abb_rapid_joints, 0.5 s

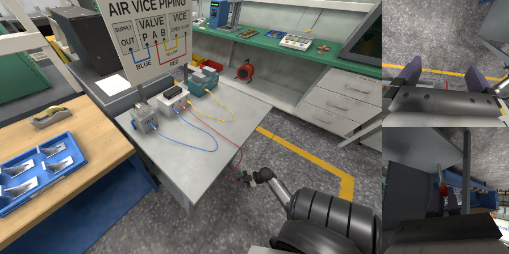R joints -36 12 39 92 80 -68 70, 168 -460 506, 57 43 -70, -73 65 -19, 12. L joints 100 68 -77 121 105 -107 56, 403 331 1032, 0 0 -100, 0 -100 0, 94. Torso joints 207. Base. Camera 213 -56 1352, 44 -47 -77, -73 -69 0
T_ROB_R: MoveAbsJ [-35.5,11.9,38.8,92.2,79.9,-68.0,69.9], vmax, fine, tool0;
T_ROB_R: g_MoveTo 12.5;
T_ROB_L: MoveAbsJ [100.3,67.9,-77.1,121.0,105.4,-107.0,55.9], vmax, fine, tool0;
T_ROB_L: g_MoveTo 94.0;
Set_torso [207.1];
Set_base [0.0,0.0,0.0];

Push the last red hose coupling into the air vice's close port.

T_ROB_R: MoveAbsJ [-42.1,16.6,35.7,104.3,61.4,-68.4,79.6], vmax, fine, tool0;
T_ROB_R: g_MoveTo 0.5;
